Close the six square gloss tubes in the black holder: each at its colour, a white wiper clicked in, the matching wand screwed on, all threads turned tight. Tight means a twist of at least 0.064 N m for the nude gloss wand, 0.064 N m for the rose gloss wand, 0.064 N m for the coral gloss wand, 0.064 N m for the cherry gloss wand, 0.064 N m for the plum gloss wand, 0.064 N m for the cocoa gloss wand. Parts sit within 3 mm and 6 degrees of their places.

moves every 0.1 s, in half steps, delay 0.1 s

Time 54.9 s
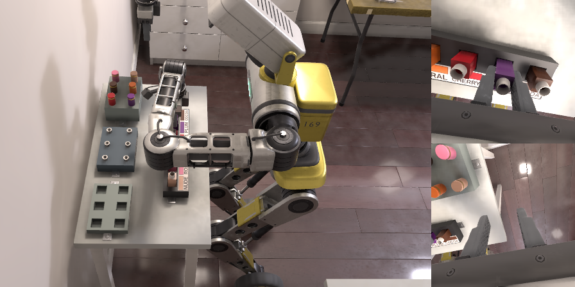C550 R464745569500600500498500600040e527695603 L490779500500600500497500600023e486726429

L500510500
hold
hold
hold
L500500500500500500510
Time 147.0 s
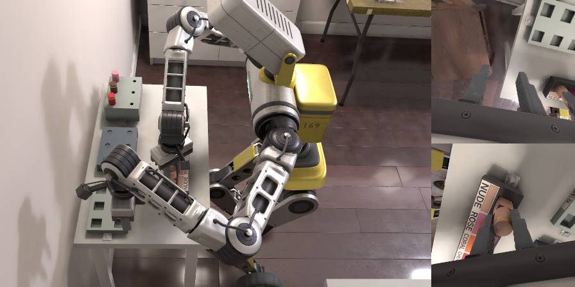C550 R492774445500600500422500437024e497691511 L469744389500600500497500600040e530717362

R498500500500528502504
hold
R500500498500502500500
hold
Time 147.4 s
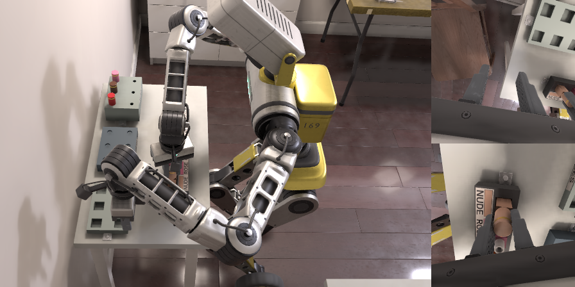C550 R492774445500600500407500464023e499689510 L469744389500600500497500600040e530717362

hold
R500500498498502500517
hold
R500500500500502500500
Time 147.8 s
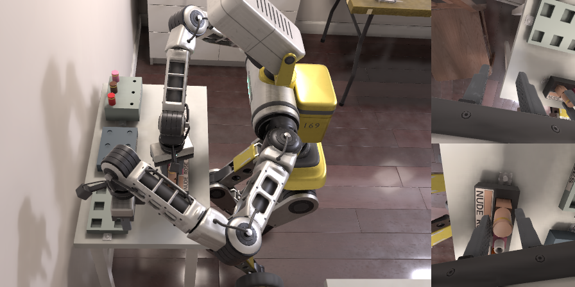C550 R492774444500600500407500464035e499689510 L469744389500600500497500600040e530717362

hold
hold
hold
R500482500500472500500
R498462502500440500500
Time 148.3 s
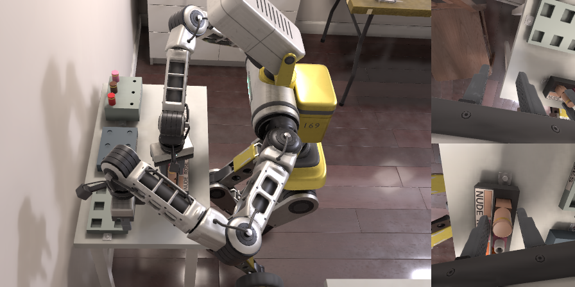C550 R492773444500600500407500463040e499689510 L469745389500600500497500600040e530717362

R490450514500414500500
R479448528500398500500
R469460545500390500500
R461474555500386500500
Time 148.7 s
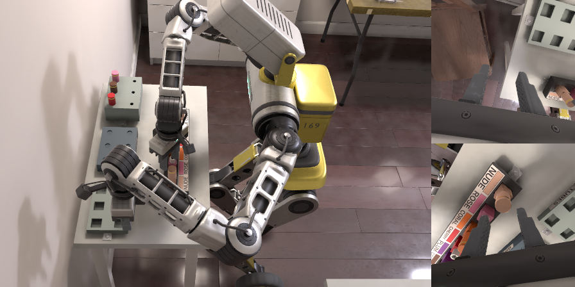C550 R489763448500600500450500413040e496689516 L469745389500600500497500600040e530717362

R457484561500386500500
R455488561500386500500
R455492561500386500500
R455494561502386502500
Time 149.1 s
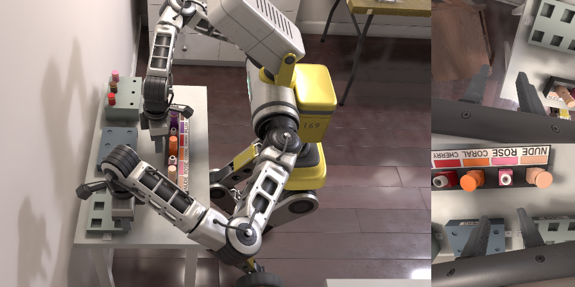C550 R479759461500600499532499405040e490693531 L469744389500600500497500600040e530717362

R455494563500386502500
R455494563500388500500
R455496563502388500500e497518552
R457498561502386500500e499516548
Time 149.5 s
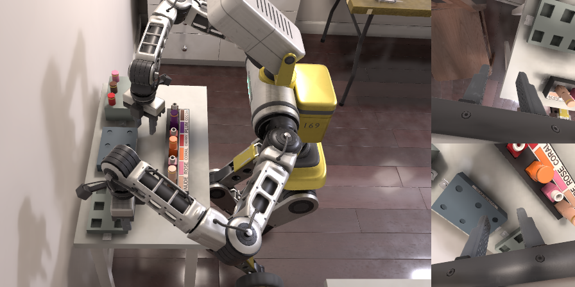C550 R469758475500600500592500460040e487698544 L469745389500600500497500600040e530717362

R455500561500386500500e499520546
R455500561500386500500
R455502561500386500500
R455502561502386500500
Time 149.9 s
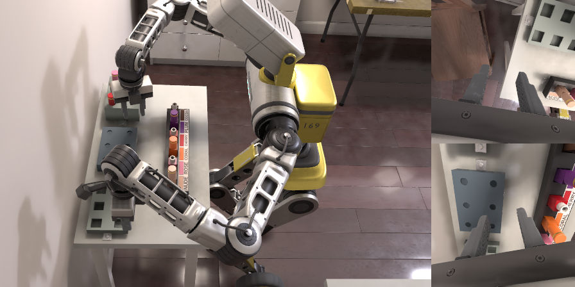C550 R460758488500600500591500542040e487703554 L469745389500600500497500600040e530717362

R455504563502386500500
R454506563500388500500
R452508565500396500500
R450514569500410500500
